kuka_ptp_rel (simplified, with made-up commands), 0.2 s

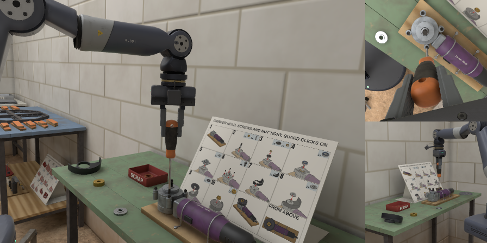R joints -8 31 60 0 89 109, 555 64 257, 1 -1 -100, 98 -20 1, 31. Torso joints 453. Camera 348 -617 411, 32 93 -17, 95 -32 6

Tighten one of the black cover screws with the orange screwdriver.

PTP_REL {A1 0.03, A2 -0.14, A3 0.22, A4 -0.09, A5 0.00, A6 -25.01}
GRIP(0.2)
